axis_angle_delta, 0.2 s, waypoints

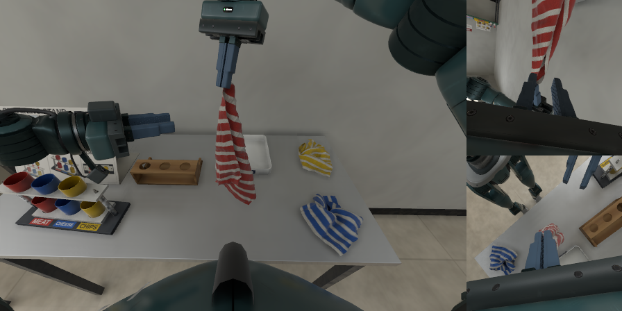R 463 18 450, -37 19 -91, 48 88 -1, 2. L 413 134 386, 48 -86 -17, 88 48 1, 25. Base. Head 0 43. Camera 112 0 578, 73 0 -68, 0 -100 0

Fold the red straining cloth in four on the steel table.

right position: -0.2 1.0 -0.2; rotation: -0.27 -0.96 0.04 0.7; gripper: 0.4
left position: -0.2 1.2 -0.4; rotation: 0.79 0.58 -0.18 2.6
